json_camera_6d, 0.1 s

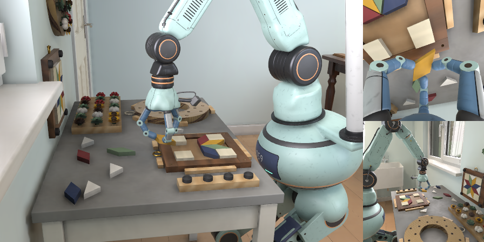R -52 50 1030, -1 95 31, -64 23 -73, 36, tips 0 -27 133, 22 14 132, -21 13 132. Base. Camera 443, 1 -95 -32
{"arm": {"position": [-0.052, 0.050, 1.030], "rotation": [0.770, 0.208, -0.603, -0.638, 0.231, -0.735], "gripper": 0.036, "thumb": [0.000, -0.027, 0.133], "index": [0.022, 0.014, 0.132], "middle": [-0.021, 0.013, 0.132]}, "base": [0.000, 0.000, 0.000]}

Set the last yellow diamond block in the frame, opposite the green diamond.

{"arm": {"position": [-0.022, 0.042, 1.063], "rotation": [0.859, 0.167, -0.483, -0.511, 0.270, -0.816], "gripper": 0.021, "thumb": [0.000, -0.023, 0.131], "index": [0.020, 0.010, 0.131], "middle": [-0.019, 0.011, 0.131]}, "base": [0.000, 0.000, 0.000]}
